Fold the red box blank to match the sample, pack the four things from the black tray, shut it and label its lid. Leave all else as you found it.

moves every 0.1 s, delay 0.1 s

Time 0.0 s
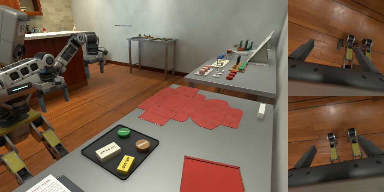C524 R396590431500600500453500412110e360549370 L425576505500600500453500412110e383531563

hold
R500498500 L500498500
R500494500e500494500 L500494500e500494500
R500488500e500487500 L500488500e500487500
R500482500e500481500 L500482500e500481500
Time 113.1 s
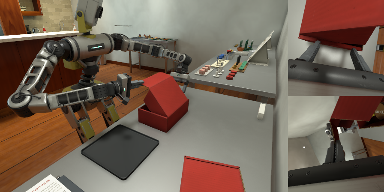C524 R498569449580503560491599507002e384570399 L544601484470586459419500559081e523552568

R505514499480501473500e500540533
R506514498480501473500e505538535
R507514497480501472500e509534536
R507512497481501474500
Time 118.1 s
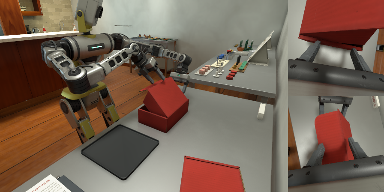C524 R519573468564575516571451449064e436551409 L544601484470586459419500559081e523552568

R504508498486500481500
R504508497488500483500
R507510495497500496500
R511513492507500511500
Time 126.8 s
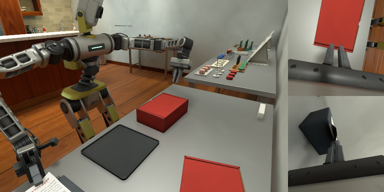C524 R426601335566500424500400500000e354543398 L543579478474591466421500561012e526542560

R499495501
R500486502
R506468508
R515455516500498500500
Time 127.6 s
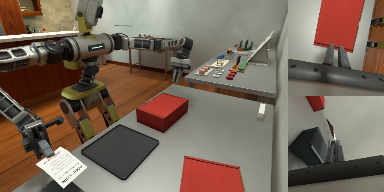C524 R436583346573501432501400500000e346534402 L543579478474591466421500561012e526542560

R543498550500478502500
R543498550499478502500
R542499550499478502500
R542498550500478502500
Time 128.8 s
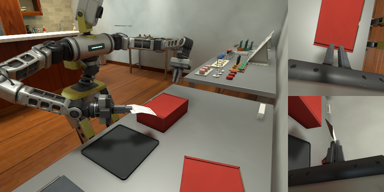C524 R489581409598509518508400506000e371545392 L543579478474591467421500561012e526541560

R538502550500480502500
R537502549500481502500
R537502549500481502500
R534502546499482502500
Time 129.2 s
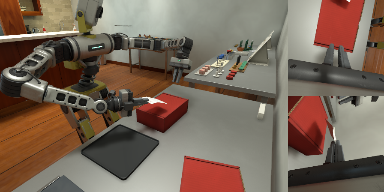C524 R506582431589511545508401508000e394544390 L543579478474591467421500561012e526541560

R521501529499488501500
R507500510
hold
hold
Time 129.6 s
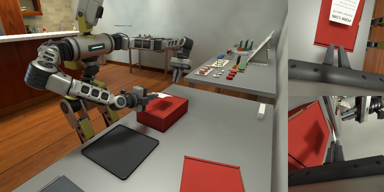C524 R515583443579513560508401511000e412539393 L543579478474591466421500561012e526541560

R500500500
hold
R500505500500500501500 L495504493
R501513500498500502500 L485511480
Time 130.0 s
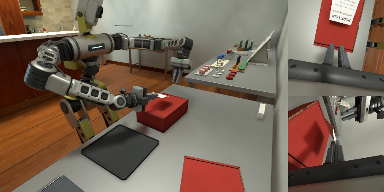C524 R515583443579513560508401511000e412540393 L543579478474591466421500561012e526541560

R502520500497500503500 L478517470
R503522499496500503500 L476518467
R502520500497500503500 L479518472
R501516500 L484520479
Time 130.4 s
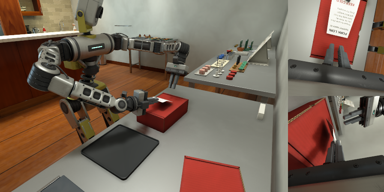C524 R516590443579518559512402515000e414541394 L535585467474591467421500561012e526545553

R500513500 L488521484e498506489
R500513500 L489522486
R500510500 L492519490
R500505500 L496515495
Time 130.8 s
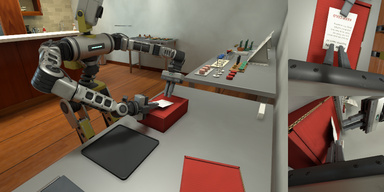C524 R516596443578520559513402516000e416544395 L529594460474591467421500562012e525548548

L500511499
L500511501
R500499500500500500510 L500509500
R500498500500500500508
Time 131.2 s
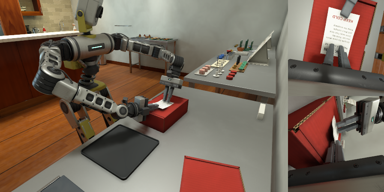C524 R516597443578520559513402516000e416545395 L528599458474591466421500561012e524551547

R500497500
R500497500500500500506
R500497499
hold
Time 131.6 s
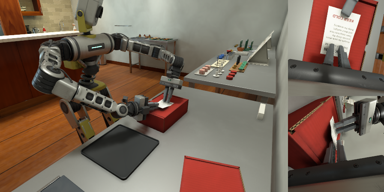C524 R516596443578520559513402516008e416544395 L528599458474590466421500561012e524551547

R496498493
R487496483
R481493475500500500514 L496500496
R481491475 L490492488
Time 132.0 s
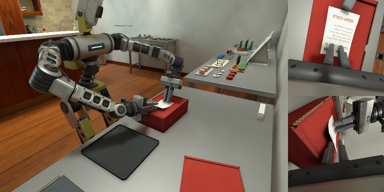C524 R514595440579520559513402516012e414542394 L528599458474590466421500561012e524551547

R482488477500500500514 L483489478
R482487477 L478492471
R486490482 L481503475
R494496492 L491512487
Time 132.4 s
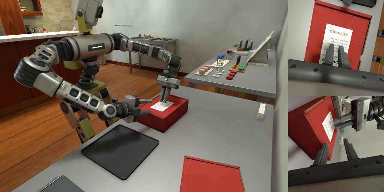C524 R505590429579520558513402516040e405536391 L522597450474591467421500562012e523550540

R499499499 L498514498
hold
hold
hold
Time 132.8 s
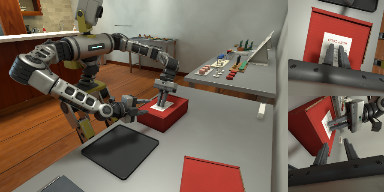C524 R504589428579520559513402516040e404534390 L519599447474590466421501561013e522552537

L500505501
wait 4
R501501499
hold
R501500499
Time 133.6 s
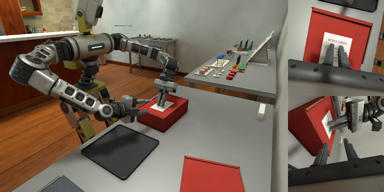C524 R504589427579520559513402516040e404534390 L519599447474590466421501561012e522552537

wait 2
R501495500 L501483503e504487502
R501490500 L502462508501500500509e507478505
R500487500 L506454522
R499486500 L509464537500500500509
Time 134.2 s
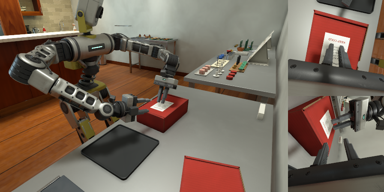C524 R504587427579520559513402516040e403533390 L520592448474591466421500561021e524547538

R500487500 L513472546
R500487500 L513474548500500501510
R500487499 L513476548
R500488500 L512479545
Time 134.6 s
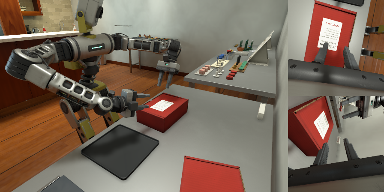C524 R504581427579520559513402516040e402529390 L525579466474591466421501561040e526543554

R500492500 L508487529
hold
L500500500
hold
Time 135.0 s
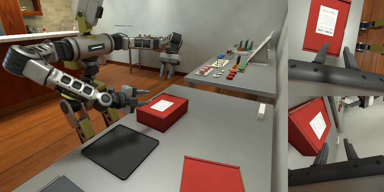C524 R504578427579520559513402516040e401527390 L528573479474590466421500561040e526541565

hold
hold
hold
hold
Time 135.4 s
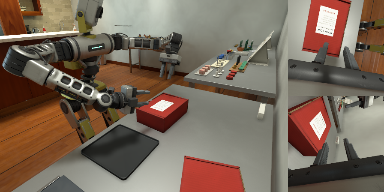C524 R504578427579520559513402516040e401527390 L528573479474590466421500561040e526541565

hold
hold
hold
hold
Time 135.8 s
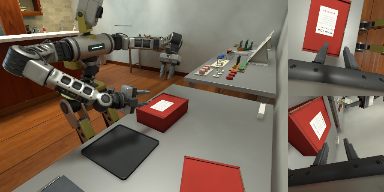C524 R504578427579520559513402516040e401527390 L528573478474590466421500561040e526541565

done
